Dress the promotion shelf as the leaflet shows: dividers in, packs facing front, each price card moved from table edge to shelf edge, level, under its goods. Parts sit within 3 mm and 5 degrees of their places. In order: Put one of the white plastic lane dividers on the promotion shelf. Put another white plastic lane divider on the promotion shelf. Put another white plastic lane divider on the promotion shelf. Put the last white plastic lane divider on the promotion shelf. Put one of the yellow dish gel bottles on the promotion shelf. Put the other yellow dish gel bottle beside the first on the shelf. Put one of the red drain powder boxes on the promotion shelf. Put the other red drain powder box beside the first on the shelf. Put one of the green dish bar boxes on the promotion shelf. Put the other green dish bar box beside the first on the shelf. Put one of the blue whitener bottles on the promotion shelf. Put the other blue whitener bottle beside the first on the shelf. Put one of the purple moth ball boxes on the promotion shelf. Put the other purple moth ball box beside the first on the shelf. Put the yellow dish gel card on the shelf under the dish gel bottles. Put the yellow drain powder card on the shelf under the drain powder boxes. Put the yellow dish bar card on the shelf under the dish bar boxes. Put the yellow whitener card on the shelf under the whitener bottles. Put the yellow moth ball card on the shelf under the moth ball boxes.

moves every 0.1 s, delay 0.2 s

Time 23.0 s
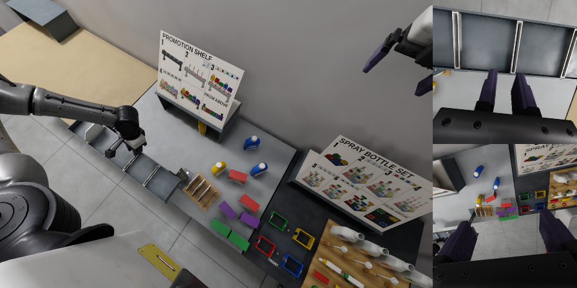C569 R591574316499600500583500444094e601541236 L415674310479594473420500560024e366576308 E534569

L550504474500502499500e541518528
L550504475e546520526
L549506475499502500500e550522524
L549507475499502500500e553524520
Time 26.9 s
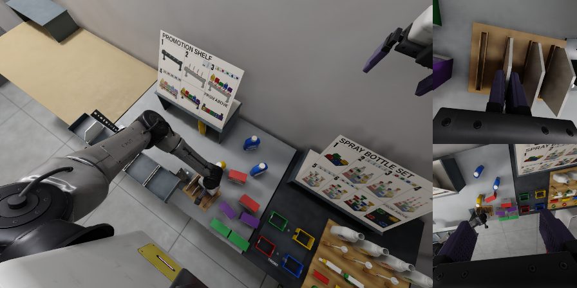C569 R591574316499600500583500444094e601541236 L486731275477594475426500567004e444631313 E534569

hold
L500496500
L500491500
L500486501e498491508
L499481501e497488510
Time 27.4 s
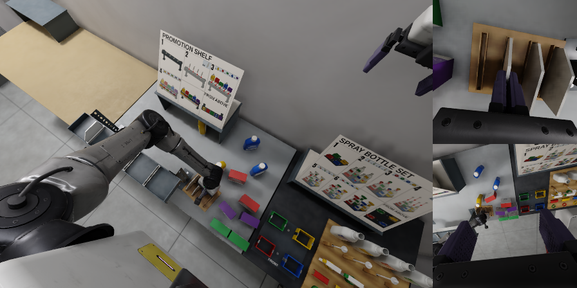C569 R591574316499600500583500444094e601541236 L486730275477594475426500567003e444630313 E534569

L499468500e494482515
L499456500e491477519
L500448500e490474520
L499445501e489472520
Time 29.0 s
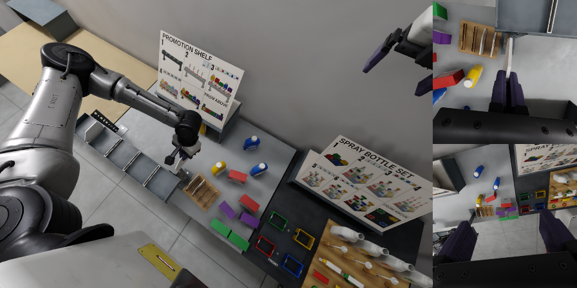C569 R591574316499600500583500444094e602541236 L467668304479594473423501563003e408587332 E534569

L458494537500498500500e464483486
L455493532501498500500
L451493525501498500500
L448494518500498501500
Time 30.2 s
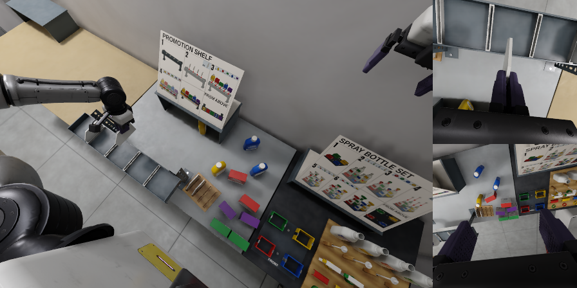C569 R591574316499600500583500444094e602541236 L404661326481594472418501557003e360571301 E534569

L459529494e495500491
L470536496500499500500e504505505
L484533499
L493524500
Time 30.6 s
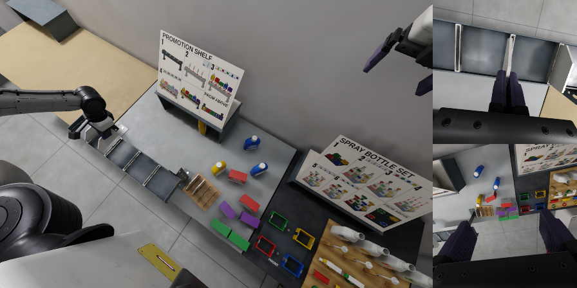C569 R591574316499600500583500444094e602541236 L384670323481594471417500556003e354569292 E534569

L499512500
hold
L500500500
hold
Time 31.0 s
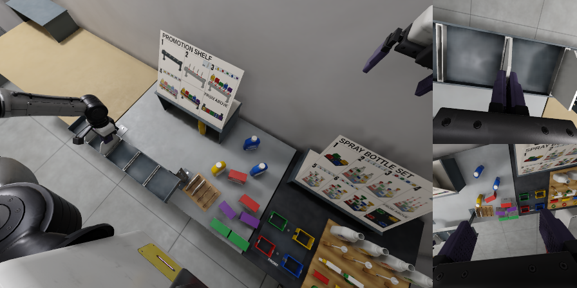C569 R591574316499600500583500444094e601541236 L381678323481594471417500556003e357571297 E534569

hold
L501502499501500500500
L501505499
L501506499
L500506500
L500506500
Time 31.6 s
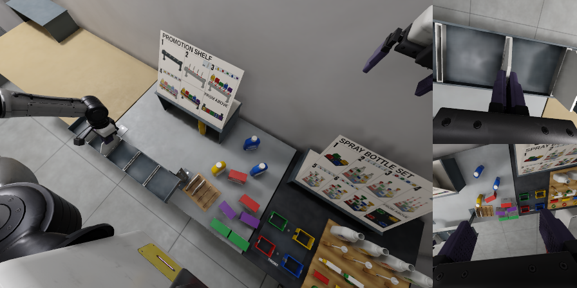C569 R591574316499600500583500444094e601541236 L382679323481594472417500556003e357572297 E534569

L500506500
L500505500
L500505500
hold
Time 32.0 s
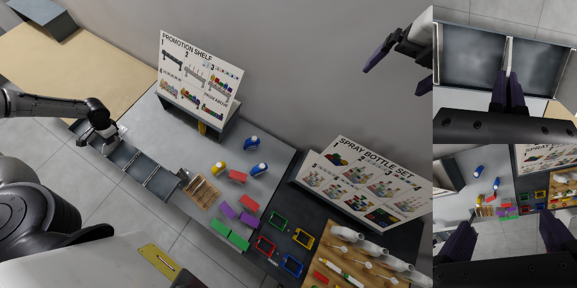C569 R591574316499600500583500444094e601541236 L382682323481594472417500556003e359573299 E534569

L500501500
L500500500
hold
hold
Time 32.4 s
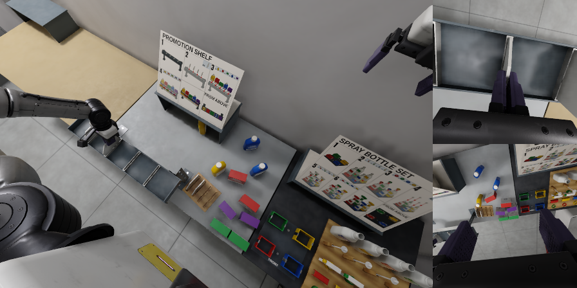C569 R591574316499600500583500444094e601541236 L382683323481594472417500556003e359573300 E534569

hold
hold
hold
L500500500500500500521
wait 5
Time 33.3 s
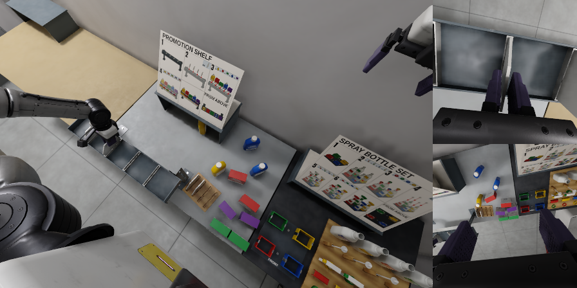C569 R591574316499600500583500444094e601541236 L382683323481594472417500556018e359573300 E534569

L500496500
L500487500
L504479498
L512475494
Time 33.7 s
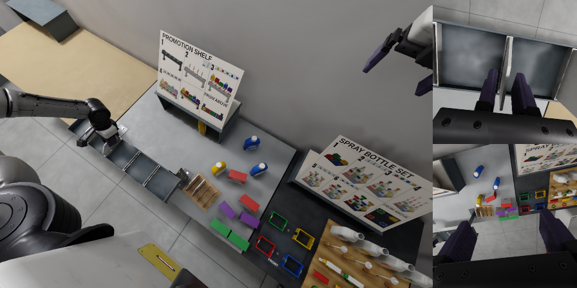C569 R591574316499600500583500444094e601541236 L382682323481594472417500556024e359573299 E534569

L525476490
L538482485500501500500
L547488481500502500500
L550493478500502500500
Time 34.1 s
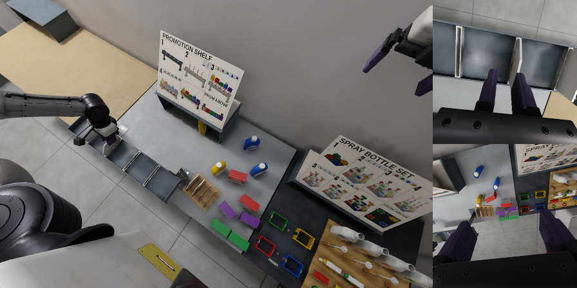C569 R591574316499600500583500444094e602541236 L389672320481594472417500556024e355570294 E534569

L550495478500502500500
L550496479499502500500
L551496479499502500500
L551497479500502500500e528511531
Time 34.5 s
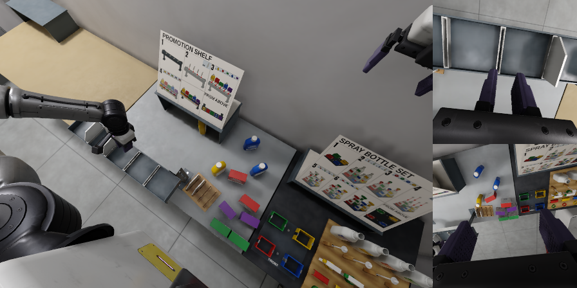C569 R591574316499600500583500444094e601541236 L410669311480594473419499558024e359572300 E534569

L550497479500502499500e535512532
L550497479500502499500
L550498478499502500500
L550501478499502500500
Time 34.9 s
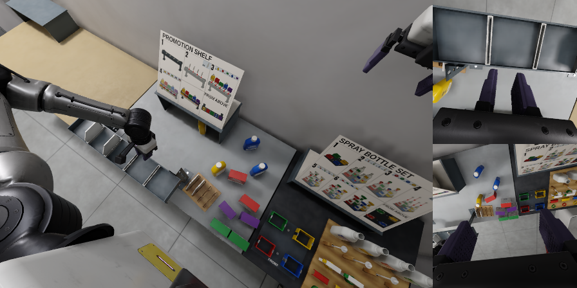C569 R591574316499600500583500444094e601541236 L431667302479594474421499561024e371577313 E534569

L550505479499502500500
L549509479500502500500e557520525
L549514480500502500500
L546521481500503499500
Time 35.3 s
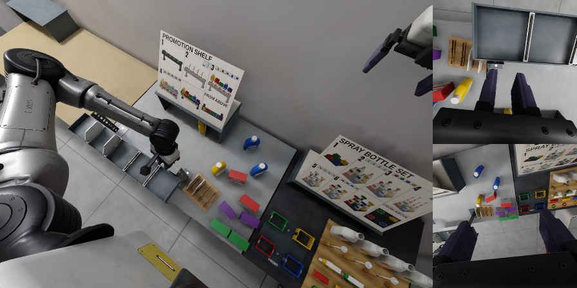C569 R591574316499600500583500444094e601541236 L453669293478594474422499563024e391585326 E534569

L541529482
L535537485500502500500
L527544490
L518549493e529529491
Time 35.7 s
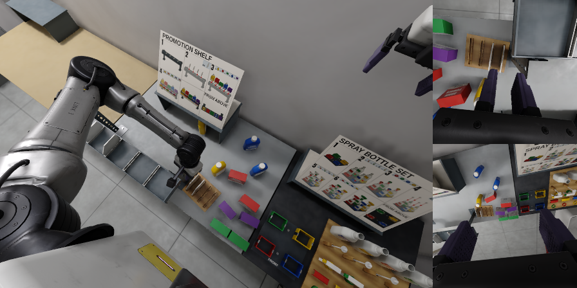C569 R591574316499600500583500444094e601541236 L471678285477594475424499566024e415596331 E534569

L509552496e521528489
L504554499e515528487
L501553500500500499500e512528485
L500550500e511526484
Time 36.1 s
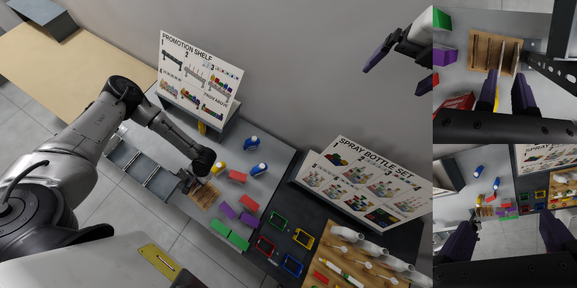C569 R591574316499600500583500444094e601541236 L478700282476594475425499566024e429609328 E534569

L499543501
L499532500
L500519501
L501508501
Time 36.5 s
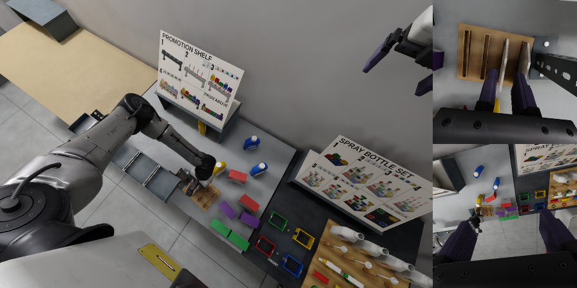C569 R591574316499600500583500444094e601541236 L478718282477594474425500566024e434621321 E534569

hold
hold
L499504499
L499510499500501500500
L499514498
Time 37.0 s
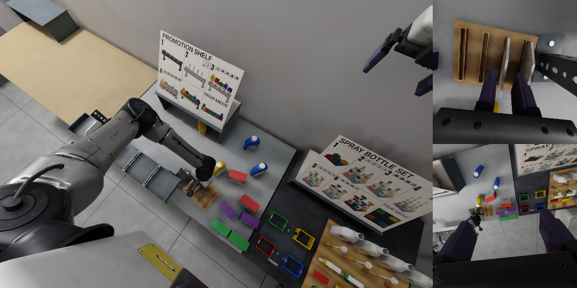C569 R591574316499600500583500444094e601541236 L479723282477594475425500566024e435624319 E534569

L500514499
L500513500
L500510501
L500505500
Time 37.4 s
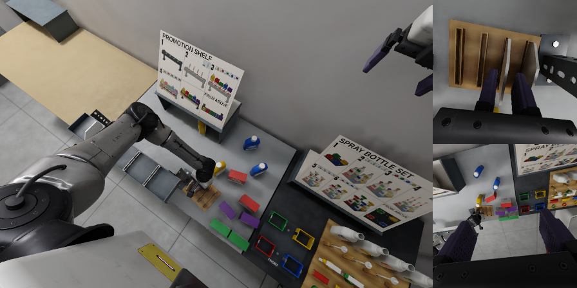C569 R591574316499600500583500444094e601541236 L478728282477594475426500567024e437627317 E534569

hold
L500500500
hold
L500500500500500500476
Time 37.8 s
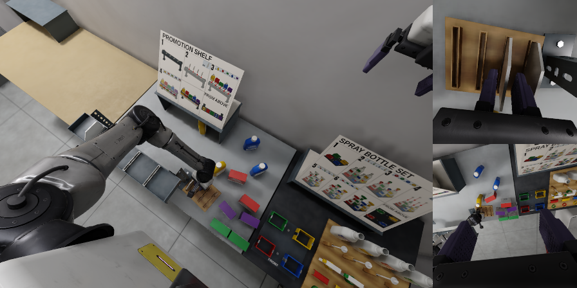C569 R591574316499600500583500444094e601541236 L478731282477594475426500567024e437628316 E534569

L500500500
hold
hold
hold
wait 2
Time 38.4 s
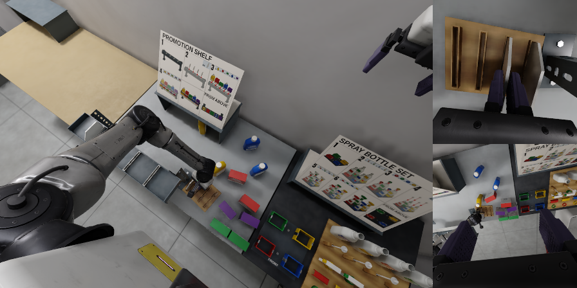C569 R591574316499600500583500444094e601541236 L478731282477594475426500567005e437628316 E534569

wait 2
L500496500
L500492500
L500487501e498491508
L500481500e497488510
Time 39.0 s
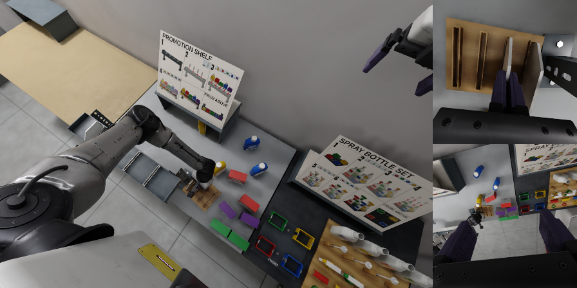C569 R591574316499600500583500444094e601541236 L478731282477594475426500567003e437628316 E534569

L500469501e492482514
L499457501e488476517
L499449502e486472518
L498446503500499500500e485470517
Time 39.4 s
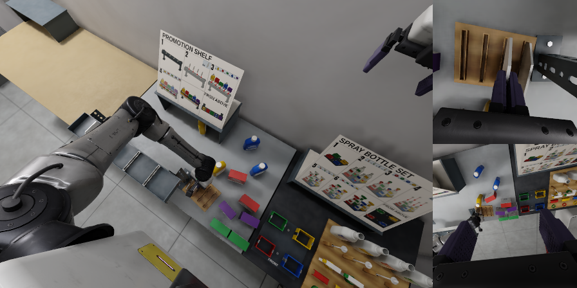C569 R591574316499600500583500444094e601541236 L478722282477594475426500567003e435623320 E534569

L498445504e484470516
L497445505499498501500e483470515
L496445507499498501500e483469513
L495445510499498501500e481468511
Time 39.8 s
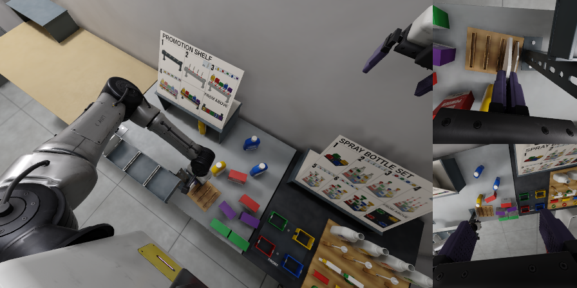C569 R591574316499600500583500444094e602541236 L477697284478594475425500566003e428610327 E534569

L493447513500498500500e479467509
L491449516500498500500e476466507
L488453523500498501500
L486459530499498501500
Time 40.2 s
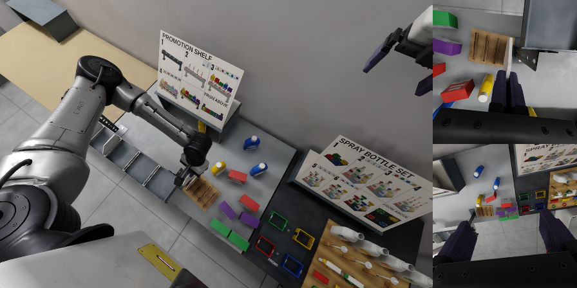C569 R591574316499600500583500444094e601541236 L475676287478594474423500564003e420597332 E534569

L482473537499498500500
L478487543500498500500
L474500545
L470507544500498501500
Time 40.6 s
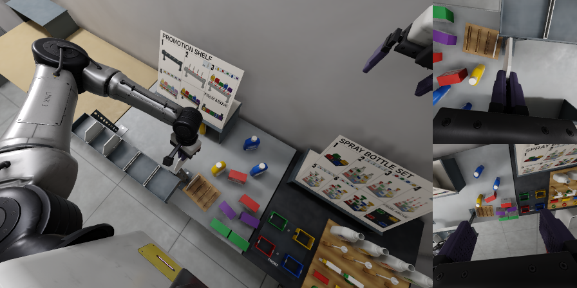C569 R591574316499600500583500444094e602541236 L468659301479594473421500562003e407584332 E534569

L463511537e470492488
L456513529500498500500e468493485
L451513516
L448513503500498500500
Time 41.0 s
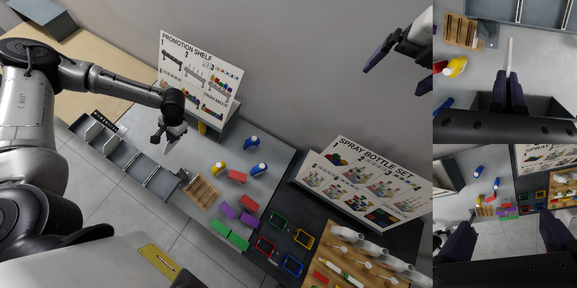C569 R591574316499600500583500444094e601541236 L454662318479594472420500560003e394580328 E534569

L447512491500498500500
L448511484501498500500
L450510478
L452510477500498501500
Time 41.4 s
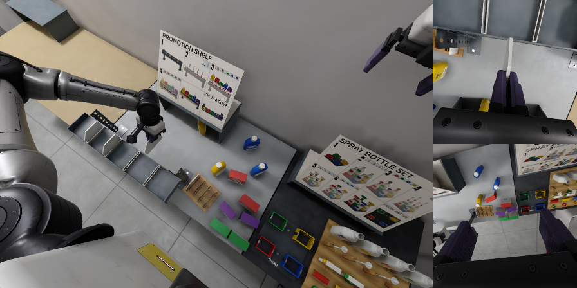C569 R591574316499600500583500444094e601541236 L432667319481594472418500557003e378578318 E534569

L454513478
L459516481
L472518486
L485516493
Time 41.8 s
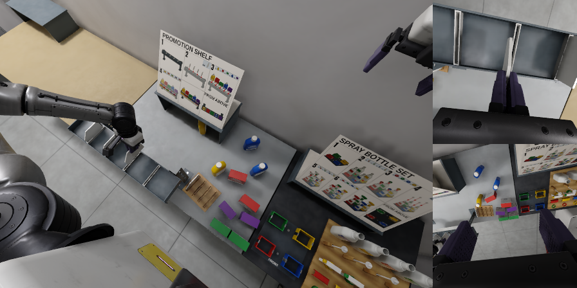C569 R591574316499600500583500444094e601541236 L412672309481594472417500555003e364575305 E534569

L495510498
hold
hold
hold
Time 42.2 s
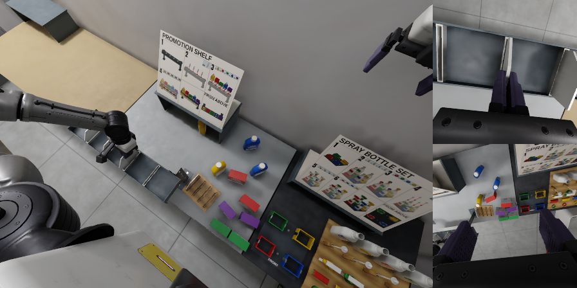C569 R591574316499600500583500444094e601541236 L406678306480594472417499555003e362575303 E534569

L501501500
L501503500500500499500
L500505501
L500506501
L500506500
L500506500
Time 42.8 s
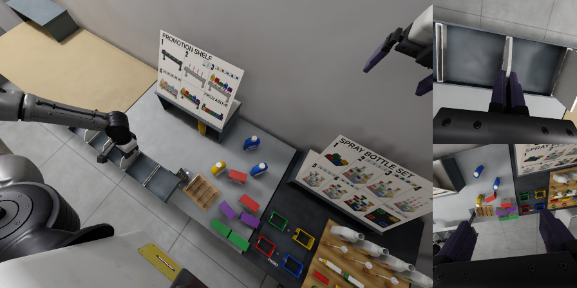C569 R591574316499600500583500444094e601541236 L406679306481594472417500555003e362575304 E534569

L500506500
L501506500
L500504500
L500502500
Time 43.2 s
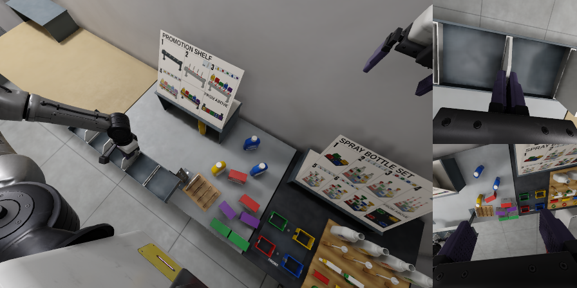C569 R591574316499600500583500444094e601541236 L406682306481594472417500555003e364576305 E534569

hold
hold
L500501500500500500537
hold
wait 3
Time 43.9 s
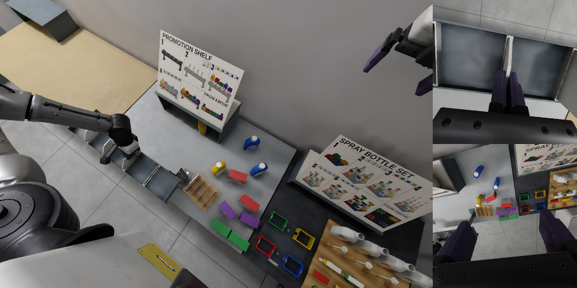C569 R591574316499600500583500444094e601541236 L406683306481594472417500555003e364577306 E534569

L500500500
hold
hold
hold
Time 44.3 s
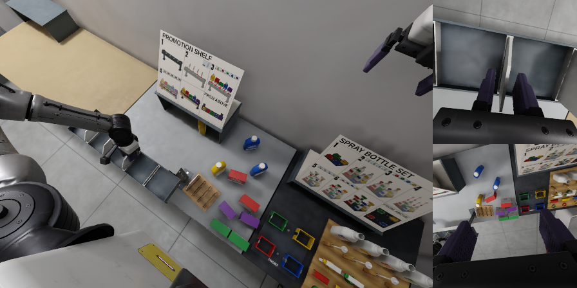C569 R591574316499600500583500444094e601541236 L406683306481594472417500555028e364577306 E534569

hold
L500496500
L500487500
L501477500
L505467498
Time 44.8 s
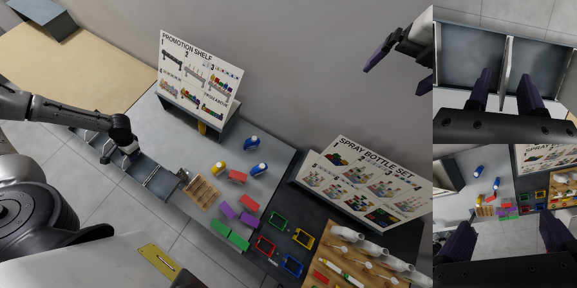C569 R591574316499600500583500444094e601541236 L406682306481594472417500555040e364577305 E534569

L514465495500500501500
L529473490501501501500
L543485485502502502500
L550496482502502503500e533515536
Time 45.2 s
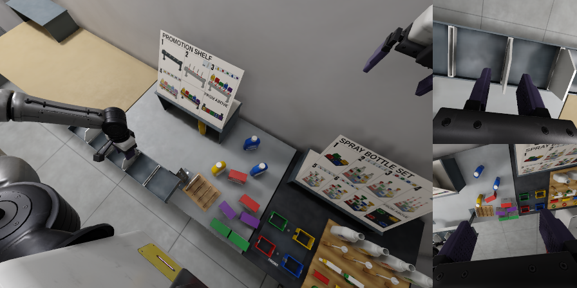C569 R591574316499600500583500444094e601541236 L409670305481594472417500555040e359572300 E534569

L552504481502503504500
L553508482502503504500
L553511480502503503500
L552512481502503503500
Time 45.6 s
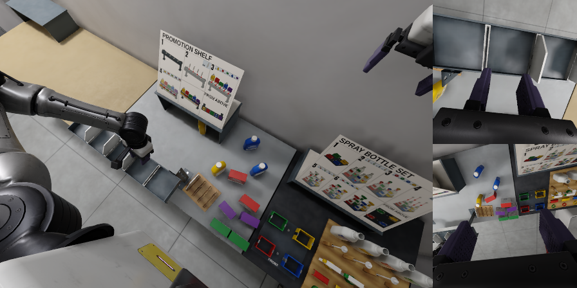C569 R591574316499600500583500444094e601541236 L428667299476594476419494558040e372578313 E534569

L552514482502503503500
L551517482503503503500e569528521
L549521483503503503500
L546527485503503503500
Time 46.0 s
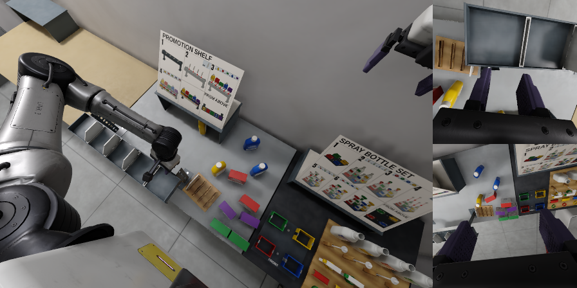C569 R591574316499600500583500444094e601541236 L451672291470593480422488561040e398591327 E534569

L541535487502503503500
L532543491502502502500
L522549496502502501500e535529488
L509553501e522526487
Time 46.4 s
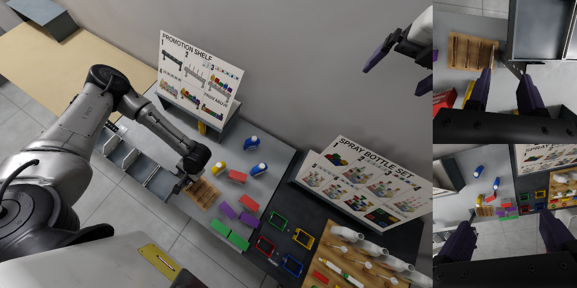C569 R591574316499600500583500444094e601541236 L470684284465592485426482564040e425604330 E534569

L501554505
L494553507500500500500
L493547507
L494534506
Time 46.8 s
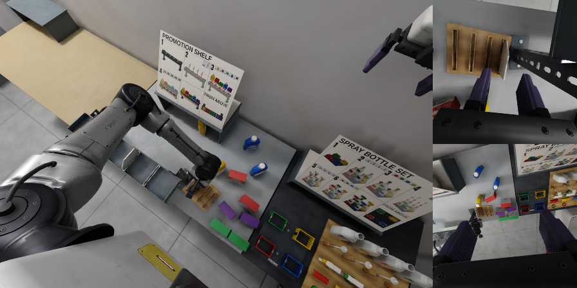C569 R591574316499600500583500444094e601541236 L476706284463592487427480565040e436616324 E534569

L496521504
L499509502
hold
L500500500
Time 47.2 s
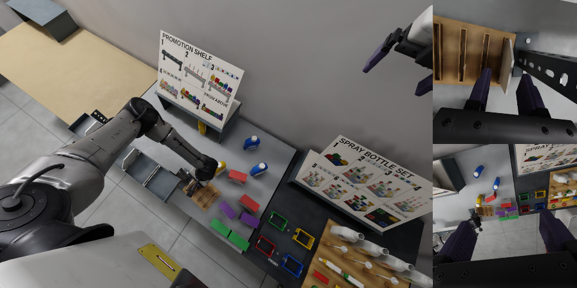C569 R591574316499600500583500444094e601541236 L474721286463592487427479565040e437624319 E534569

hold
L499502500
L498508500
L497514501500500499500e503505496
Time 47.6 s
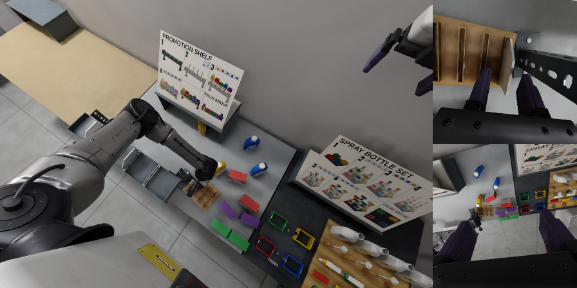C569 R591574316499600500583500444094e601541236 L474722287463592487427480565040e437624319 E534569

L497517502
L498516503
L498513501
L498509501
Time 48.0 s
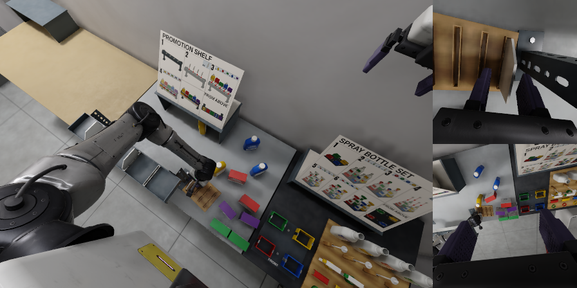C569 R591574316499600500583500444094e601541236 L472728287464592487427480565040e438626317 E534569

L499505501
hold
hold
hold
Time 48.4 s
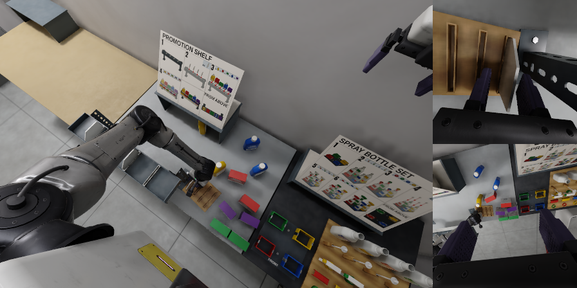C569 R591574316499600500583500444094e601541236 L472731288464592487427480565040e438628316 E534569

L500500500500500500460
hold
hold
hold
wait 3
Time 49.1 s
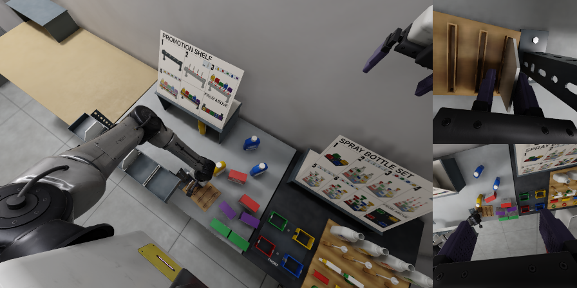C569 R591574316499600500583500444094e601541236 L472731288464592487427480565024e438628316 E534569

hold
hold
hold
L500498500
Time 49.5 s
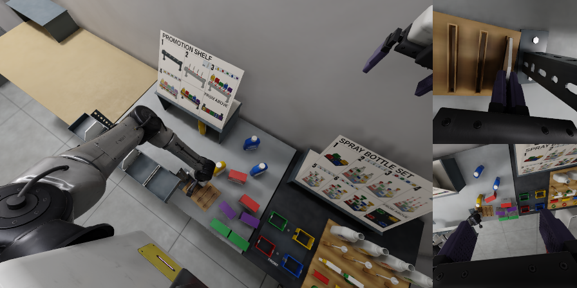C569 R591574316499600500583500444094e601541236 L472731288464592487427480565003e438628316 E534569

L501495500
L502491499
L502488499
L502482498
L504471497
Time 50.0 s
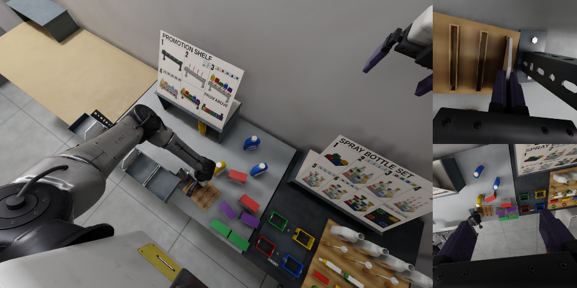C569 R591574316499600500583500444094e601541236 L472729287464592487427480565003e438627316 E534569

L506460495e496480515
L506452495e496475518
L506448495499499500500e494474517
L506447496498498499500e491474516
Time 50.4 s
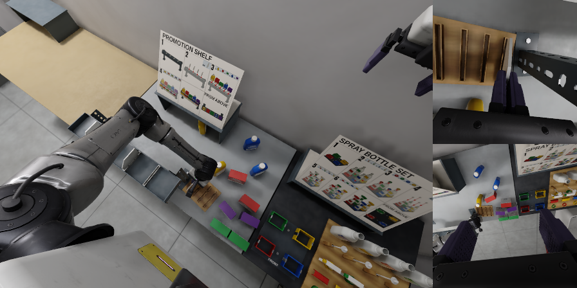C569 R591574316499600500583500444094e602541236 L474718286464593488427480565003e436621321 E534569

L506446497498498498500e490474514
L504446498498498499500e489474513
L503446500497498499500e488473512
L502446504497498498500e488471511
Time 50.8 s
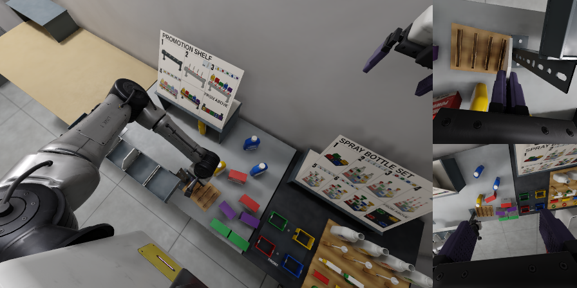C569 R591574316499600500583500444094e601541236 L476695284466593485425483564003e432610328 E534569

L500447509498498498500
L496451515498498498500
L491459522498498499500
L485474532498498499500
